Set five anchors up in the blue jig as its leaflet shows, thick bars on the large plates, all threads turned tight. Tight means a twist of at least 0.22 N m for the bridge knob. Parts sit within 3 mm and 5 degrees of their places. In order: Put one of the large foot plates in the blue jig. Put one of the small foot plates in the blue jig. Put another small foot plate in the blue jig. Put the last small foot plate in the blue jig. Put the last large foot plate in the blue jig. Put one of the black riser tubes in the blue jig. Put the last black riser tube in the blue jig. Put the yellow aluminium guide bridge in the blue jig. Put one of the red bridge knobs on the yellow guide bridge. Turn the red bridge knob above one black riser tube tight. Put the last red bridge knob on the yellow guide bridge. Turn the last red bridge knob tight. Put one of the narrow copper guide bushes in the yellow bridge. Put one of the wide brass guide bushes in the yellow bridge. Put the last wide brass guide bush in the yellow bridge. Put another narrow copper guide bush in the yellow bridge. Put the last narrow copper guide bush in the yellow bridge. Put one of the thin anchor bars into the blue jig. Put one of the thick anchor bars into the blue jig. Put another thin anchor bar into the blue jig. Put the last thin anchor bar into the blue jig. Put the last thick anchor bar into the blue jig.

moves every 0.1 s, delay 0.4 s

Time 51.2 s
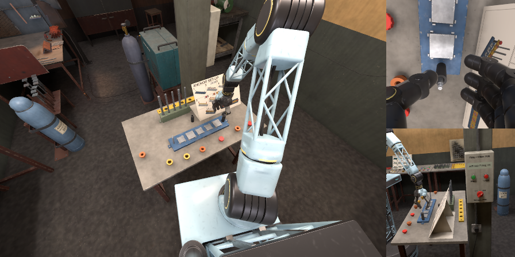C555 R554691425497600506452493587041t500468675i530529678m500532678r470529677e556529353

R452502505498496499500
R455505521498496500500
R459508530499496500500
R469517528499497500500
R478525520499498500500
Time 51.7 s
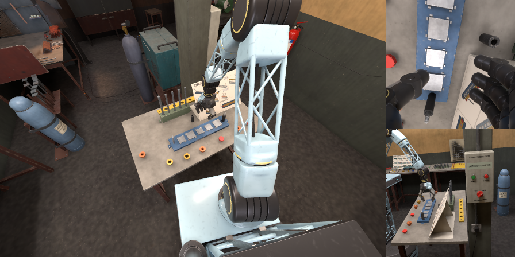C555 R525687416499600503445497583067t500454676i530544678m500544678r470544678e539525349

R488527511500499500500
R495522505501499500500
R499512501
R501503500
hold
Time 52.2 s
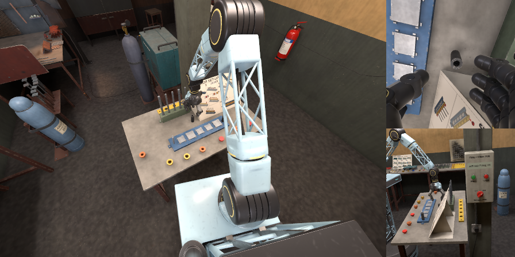C555 R503694428500600499439501579067t500454676i530544678m500544678r470544678e528537360

hold
R500505500t500502500i500498500m500498500r500498500
R500511500t500505500i500495500m500495500r500495500
R500518500t500509500i500492500m500491500r500491500
R500522499t500511500i500489500m500489500r500489500
